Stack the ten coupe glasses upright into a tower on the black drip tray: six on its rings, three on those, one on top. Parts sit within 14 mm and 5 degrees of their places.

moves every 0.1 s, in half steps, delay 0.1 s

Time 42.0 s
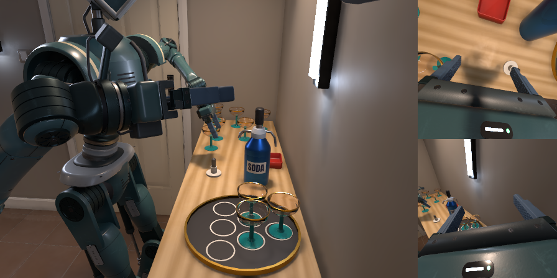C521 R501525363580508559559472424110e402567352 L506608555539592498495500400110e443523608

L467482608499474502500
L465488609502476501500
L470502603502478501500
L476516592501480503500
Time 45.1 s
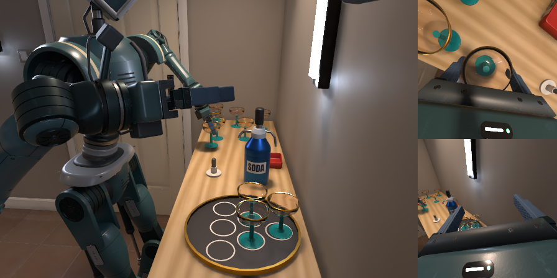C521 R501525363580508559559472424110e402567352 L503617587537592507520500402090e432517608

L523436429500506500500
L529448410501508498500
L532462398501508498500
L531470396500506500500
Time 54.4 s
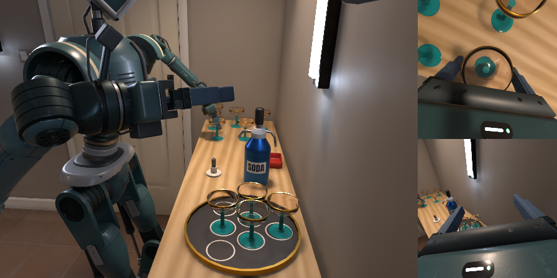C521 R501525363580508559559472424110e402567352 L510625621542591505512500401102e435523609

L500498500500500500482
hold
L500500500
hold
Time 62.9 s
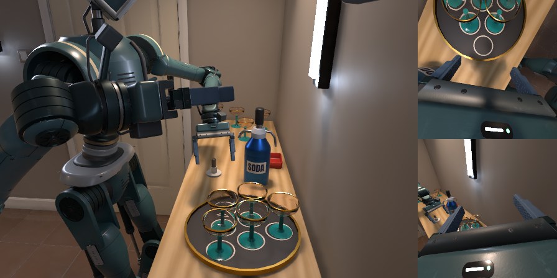C521 R501525363580508559559472424110e402567352 L505608481512590459404501473110e494553578

L496506638500458500500
L500506638500456500500
L502506639500456500500
L504504638502458501500
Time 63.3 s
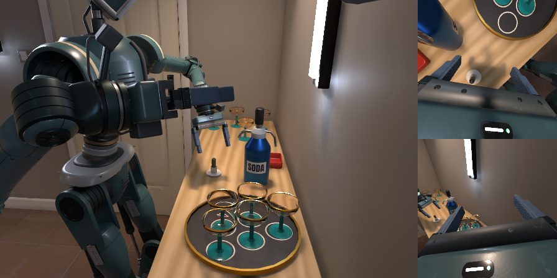C521 R501525363580508559559472424110e402567352 L504609510525590464417500444110e471543600

L505500640502456501500
L504498640500456500500
L499496640500456500500e387424522
L497494641502456501500
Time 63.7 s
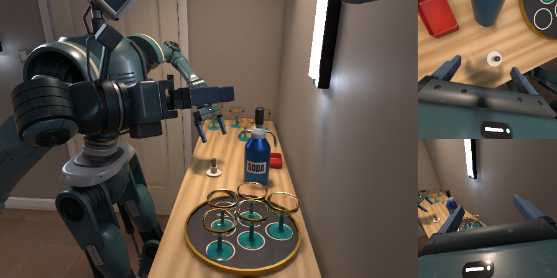C521 R501525363580508559559472424110e402567352 L505608540534590474439500420110e446526608

L495492640500456500500
L492492641500456500500
L490490640502456501500
L490488640502458501500e442458483
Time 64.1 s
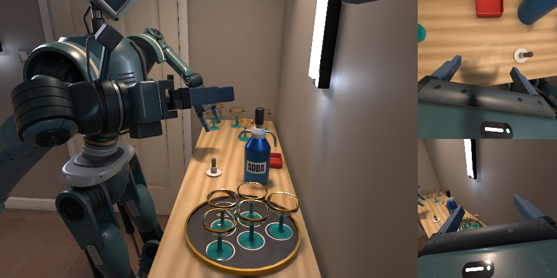C521 R501525363580508559559472424110e402567352 L503606569541590487468500405110e428513606

L491488638500458500500e453468483
L491490638500458500500e464474486
L488492639500460500500e476482489
L488492639502460501500e485492494
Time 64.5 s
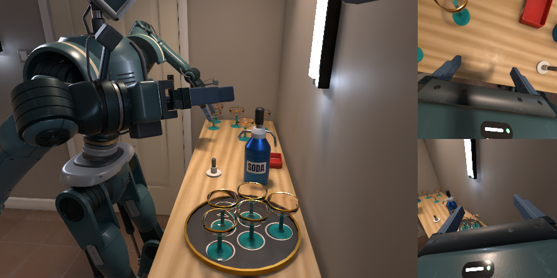C521 R501525363580508559559472424110e402567352 L501604599543590499498500400110e419507604

L489490637502460501500e488502497
L491490638500462500500e493512501
L490494640500464500500e499522506
L490500640500464500500e515526511
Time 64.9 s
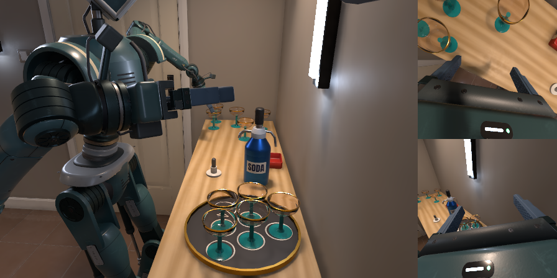C521 R501525363580508559559472424110e402567352 L499602629542590511526500403110e418509604

L493508635502464501500e525530513
L498524624502468501500e537540516
L504538605500474500500e547546517
L508544571500482500500e549538513
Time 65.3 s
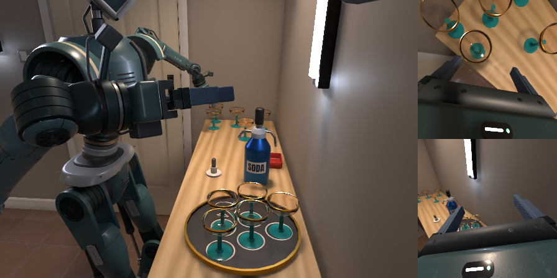C521 R501525363580508559559472424110e402567352 L498606655538590520548499412110e425518607

L509544535502488501500e538528508
L506532511
L505518504
L502508501
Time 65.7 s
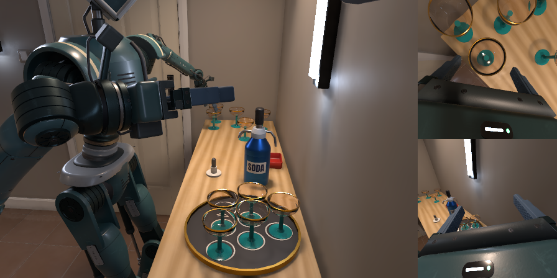C521 R501525363580508559559472424110e402567352 L499613660537590523552500415110e431522608

hold
hold
hold
L512520508
L524540515
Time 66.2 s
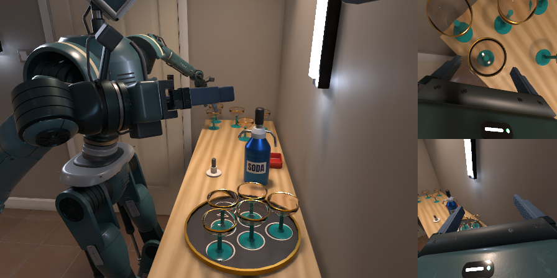C521 R501525363580508559559472424110e402567352 L500613660537590523552500415110e432523608

L530550516
L524548515500500500492
L516532509
L508514506
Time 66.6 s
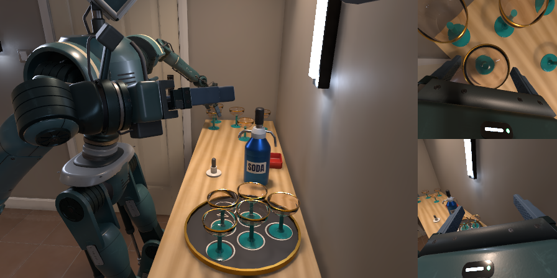C521 R501525363580508559559472424110e402567352 L505623663537590523552500415105e443530609

hold
L500502500
hold
L500500500500500500482
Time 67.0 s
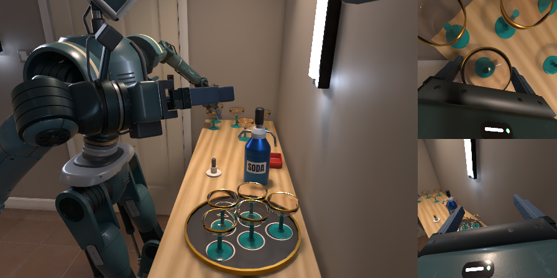C521 R501525363580508559559472424110e402567352 L506624664537590523552500415102e444530608

hold
hold
hold
hold
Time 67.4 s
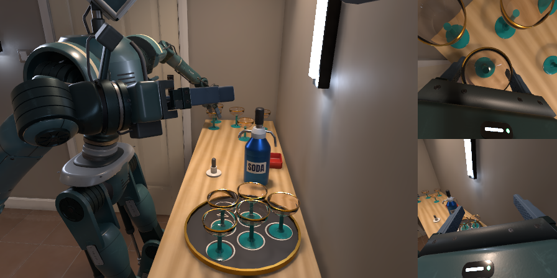C521 R501525363580508559559472424110e402567352 L506624664537590523552500415089e443530608

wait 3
L499480497
L500458496
L500438476500504500500
L504428451500510500500
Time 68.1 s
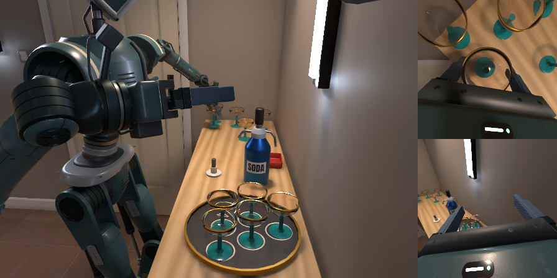C521 R501525363580508559559472424110e402567352 L506617662537590522551500414089e438526609

L509432425500514500500
L512446405500518500500e449462492
L513460392500520500500
L513468387498522499500
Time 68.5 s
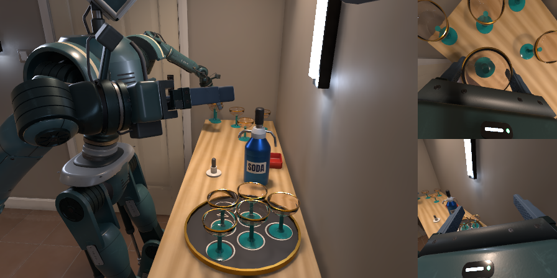C521 R501525363580508559559472424110e402567352 L508605643539590518541501409089e427517607

L512476385498522499500
L512478385498524499500
L512480385498524499500e485488495
L512480385500524500500e490496498
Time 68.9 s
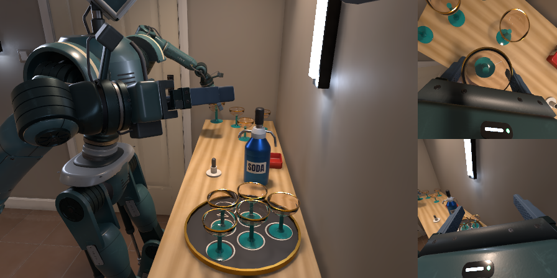C521 R501525363580508559559472424110e402567352 L510600619542590511524500403089e423512606

L514480384500524500500
L514480386498524499500
L512480385498526499500
L512482385500526500500
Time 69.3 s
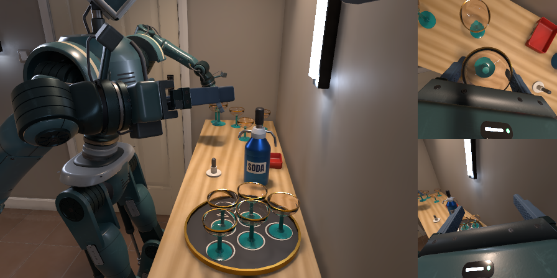C521 R501525363580508559559472424110e402567352 L513596594543590503507500400089e424512606

L512482385500526500500
L512482385498526499500
L512482385498526499500
L512482385500528500500
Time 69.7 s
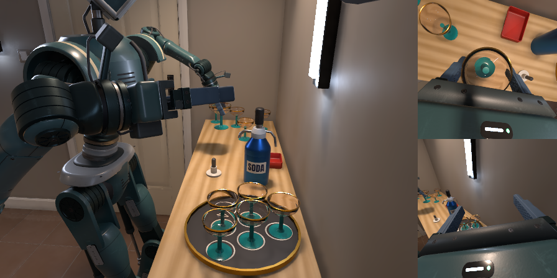C521 R501525363580508559559472424110e402567352 L515592570543590495487500401089e431515607

L512482385500528500500
L513482383498526499500
L510484384498526499500
L508484383500526500500
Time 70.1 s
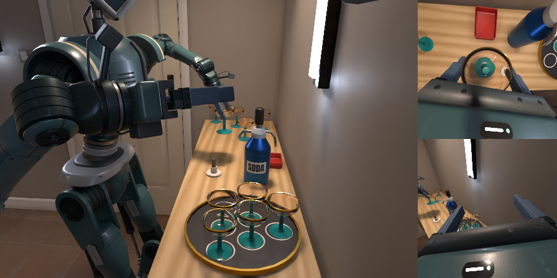C521 R501525363580508559559472424110e402567352 L518588545541590486468500405089e447525608

L504484383500526500500
L497486383498526499500
L492488385498526499500e604550454
L488492383498526499500
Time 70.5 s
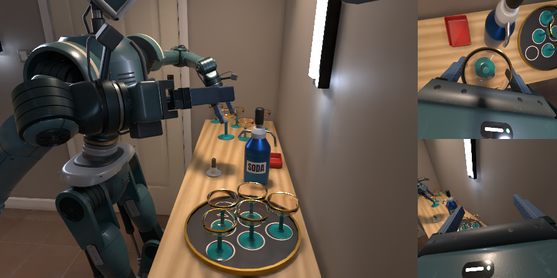C521 R501525363580508559559472424110e402567352 L517586520538590478450500413089e469537601

L486496384500526500500
L484506383499526502500
L486516384500524500500
L489524386498524499500
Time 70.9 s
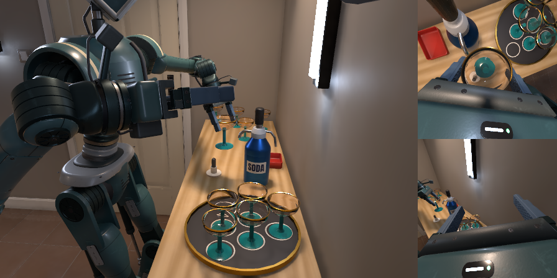C521 R501525363580508559559472424110e402567352 L515587496533590472435500424089e490548585

L492532389498524499500
L495542393500522500500
L497550398500522500500
L497558403498522499500
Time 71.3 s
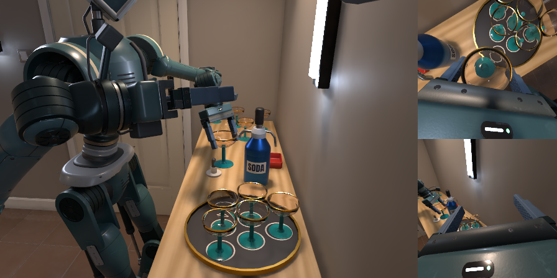C521 R501525363580508559559472424110e402567352 L514596473528590467423501436089e501557565

L501568415498520499500e516530430
L500574430500518500500e505532443
L502568457500514500500e498528466
L500556480497508501500
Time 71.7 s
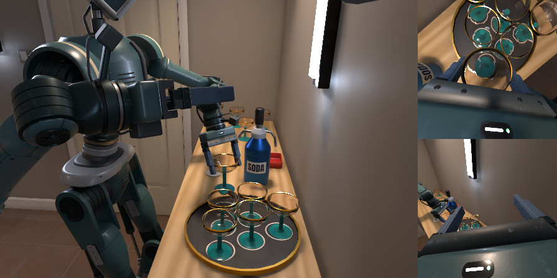C521 R501525363580508559559472424110e402567352 L514610458524590464416501446089e503564552

L502536496
L500518500
hold
hold
